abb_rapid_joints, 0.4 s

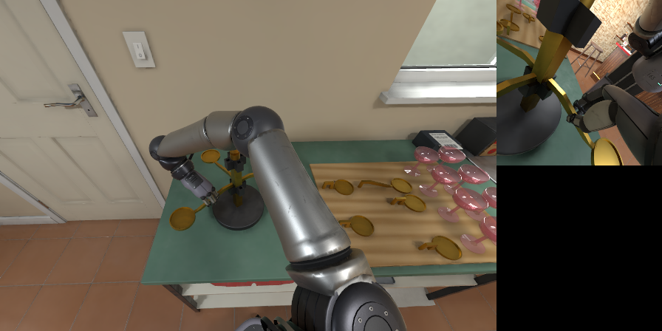R joints 116 17 36 74 -42 -101 -153, 457 -170 137, -4 -23 -97, -99 -14 7, 2, tips 14 30 104, 19 46 105, 3 44 105, -10 41 102. Torso joints 743. Base. Head -37 46. Camera 116 -49 637, 56 -41 -72, -60 -80 0
MoveAbsJ [115.6,17.3,36.3,74.1,-41.6,-101.4,-152.7], vmax, fine, tool0;
g_MoveTo 2.1;
Set_thumb [13.7,30.3,104.1];
Set_index [18.9,45.7,105.4];
Set_middle [3.4,44.2,105.2];
Set_ring [-9.8,41.4,102.4];
Set_torso [743.1];
Set_base [0.0,0.0,0.0];
Set_head [-36.7,46.0];

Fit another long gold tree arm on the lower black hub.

MoveAbsJ [115.6,17.4,36.4,74.2,-41.6,-101.3,-152.8], vmax, fine, tool0;
g_MoveTo 7.3;
Set_thumb [14.0,27.0,104.2];
Set_index [19.4,49.1,105.5];
Set_middle [3.3,47.5,105.0];
Set_ring [-9.9,44.6,102.3];
Set_base [0.1,0.0,0.0];
